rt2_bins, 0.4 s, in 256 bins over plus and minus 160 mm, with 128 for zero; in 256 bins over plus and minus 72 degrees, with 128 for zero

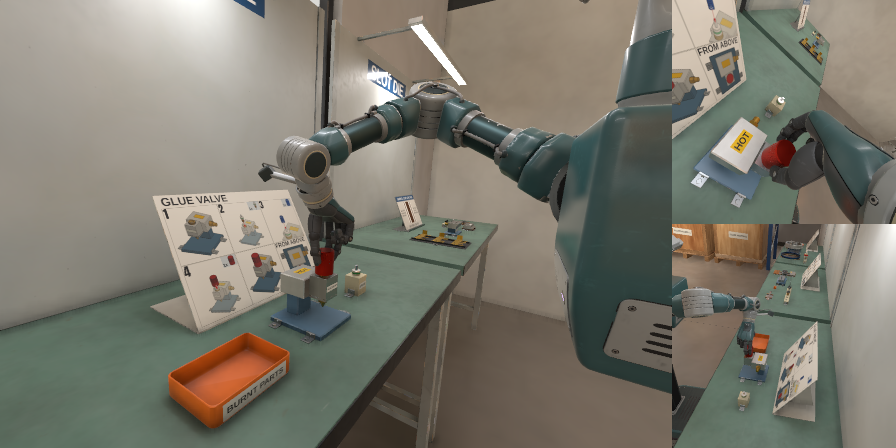R 497 -106 157, 0 0 -100, 2 -100 0, 35, tips 14 19 125, 24 69 126, 7 70 126, -10 40 66, -21 39 60. Base. Camera 157 412 339, 51 -84 -18, -85 -53 5

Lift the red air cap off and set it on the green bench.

0 128 129 128 128 128 128 210 131 159 117 127 123 125 127 122 123 128 128 125 128 128 127 128 128 128
